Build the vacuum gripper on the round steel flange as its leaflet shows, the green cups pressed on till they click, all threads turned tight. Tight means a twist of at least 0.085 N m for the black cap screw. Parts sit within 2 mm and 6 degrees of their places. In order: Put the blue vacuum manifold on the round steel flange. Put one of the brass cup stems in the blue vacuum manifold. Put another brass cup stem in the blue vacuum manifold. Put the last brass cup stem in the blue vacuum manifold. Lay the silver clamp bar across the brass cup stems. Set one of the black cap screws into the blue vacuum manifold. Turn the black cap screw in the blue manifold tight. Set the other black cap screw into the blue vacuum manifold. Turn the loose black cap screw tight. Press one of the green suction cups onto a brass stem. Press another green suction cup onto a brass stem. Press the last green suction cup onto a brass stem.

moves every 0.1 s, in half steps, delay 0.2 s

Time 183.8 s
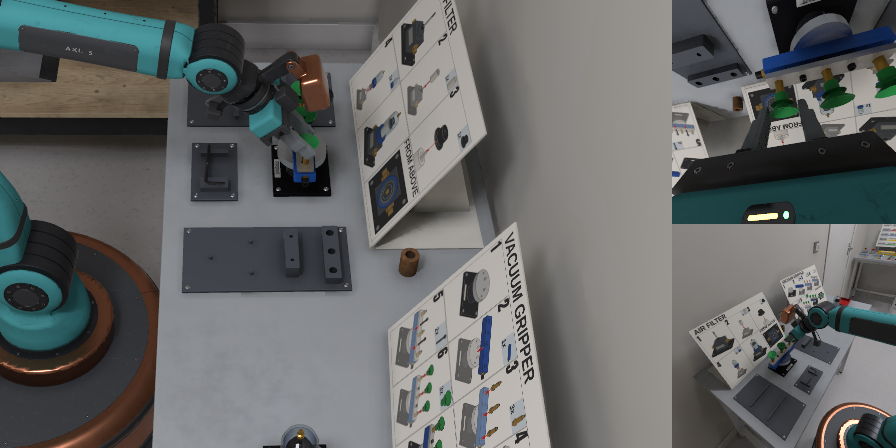C548 R514813572565576506491500600038

R498502498
hold
hold
hold
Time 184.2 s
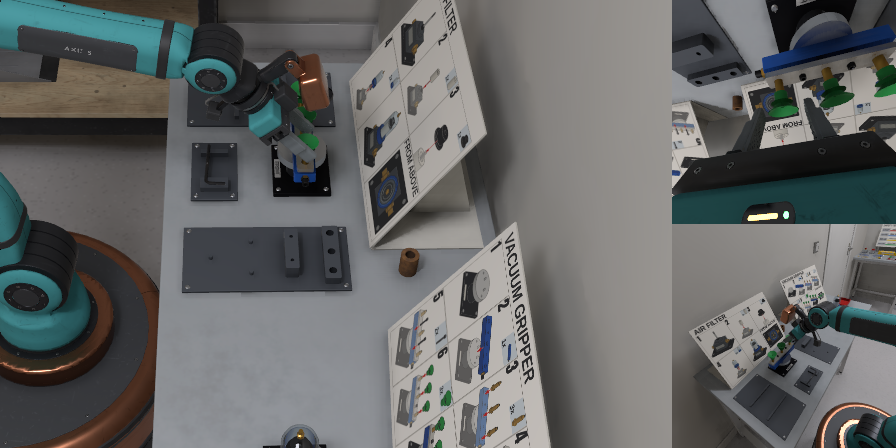C548 R514812572565576506491500600054

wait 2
R496490500
R490480501500500500503
R478462502
R462448503498500500505
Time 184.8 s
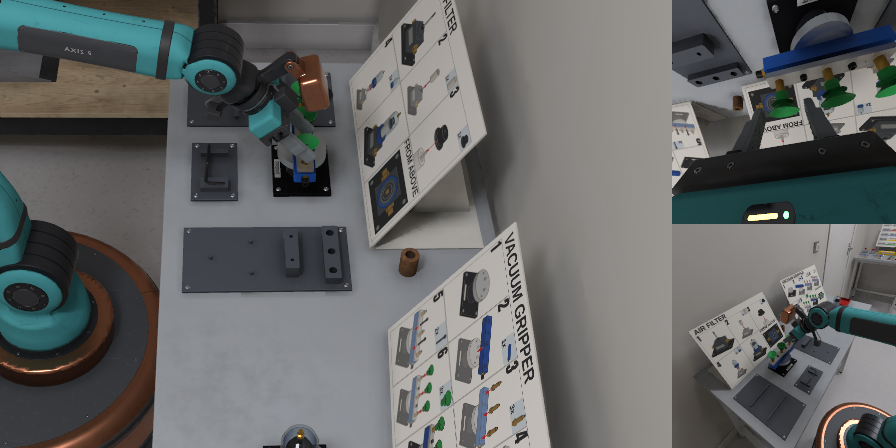C548 R514812571565576506491500600054

R441438505
R425436509500500500506
R415436512
R416440515
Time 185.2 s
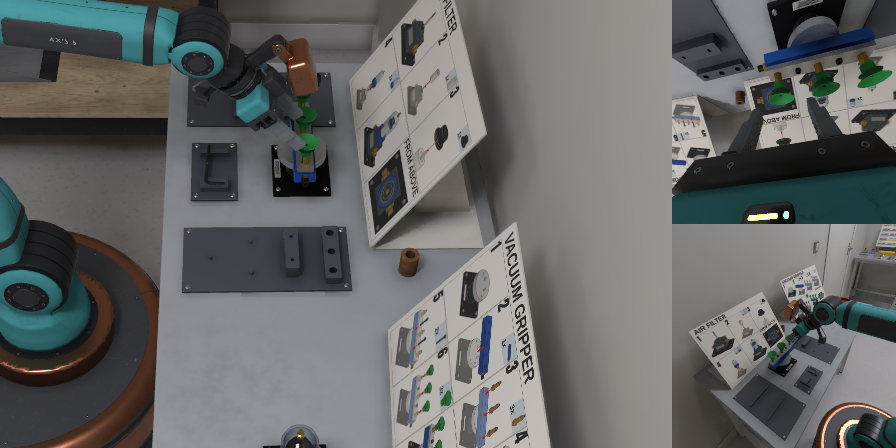C548 R508804572565576506491500600068

R431452512
R451466510
R472482504
R488492501500500502503
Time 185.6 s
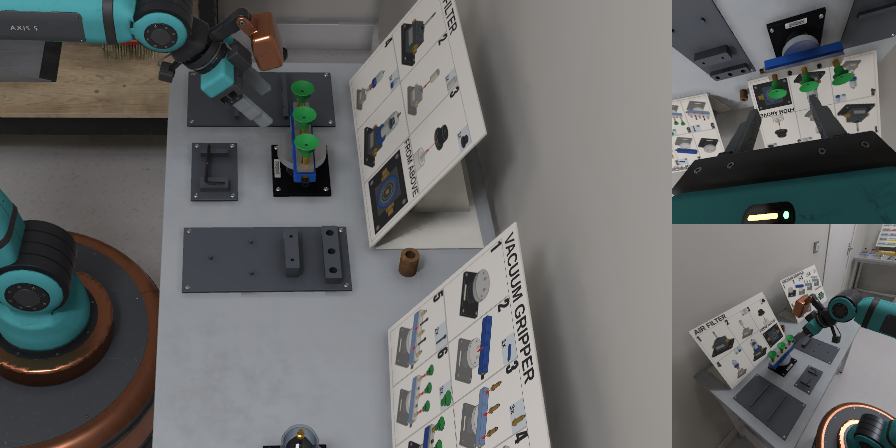C548 R494794574565575506491500600068

R496498500
R500500500500500500500
hold
hold
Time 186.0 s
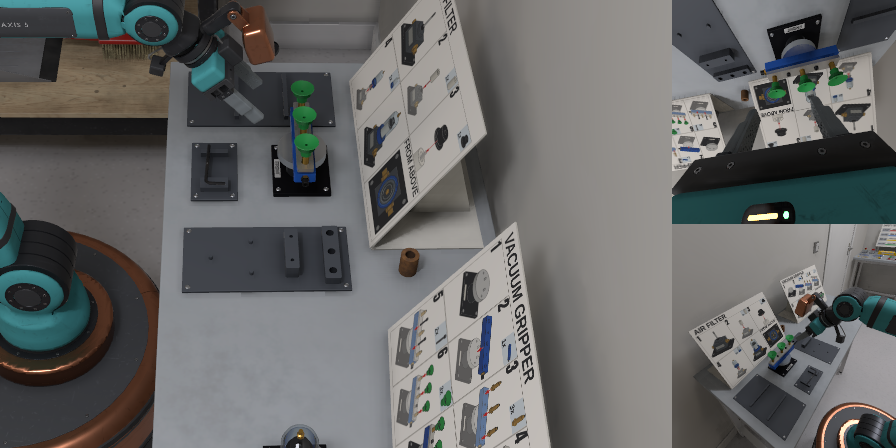C548 R492793575565576506491500600071

hold
hold
hold
hold
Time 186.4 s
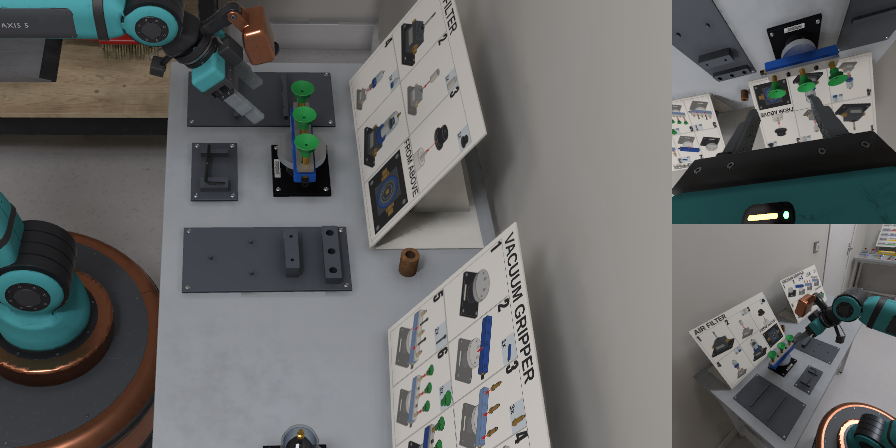C548 R492794575565576506491500600071

hold
hold
hold
hold
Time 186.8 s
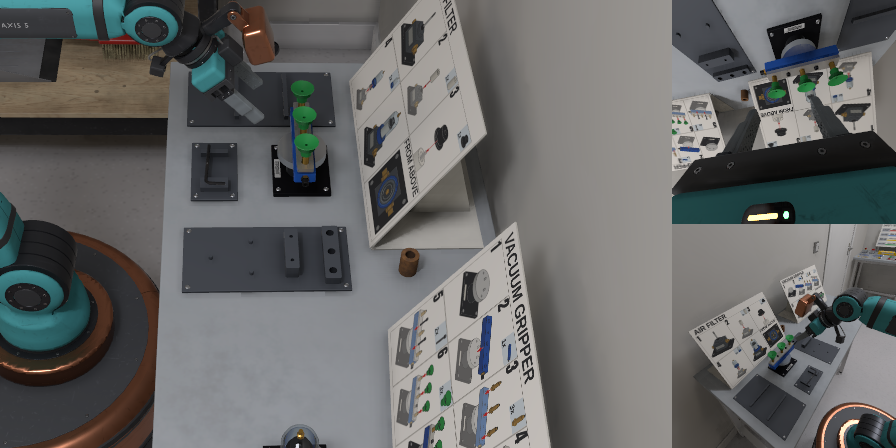C548 R492794575565576506491500600071

R500498500
done
